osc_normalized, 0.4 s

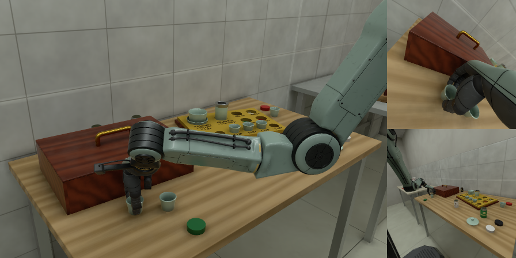R 527 369 34, 2 -1 -100, 88 -48 2, 42, tips 20 25 149, 31 86 150, 8 85 150, -14 48 80. Base. Camera -96 771 555, 66 -64 -40, -69 -72 3

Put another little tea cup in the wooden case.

[0.000, 0.000, 0.000, 0.000, 0.000, 0.000, 0.36, 0.001, -0.012, 0.001, 0.000, -0.038, 0.000, 0.000, -0.003, 0.001, 0.000, 0.000, 0.000, 0.000, 0.000, 0.000]
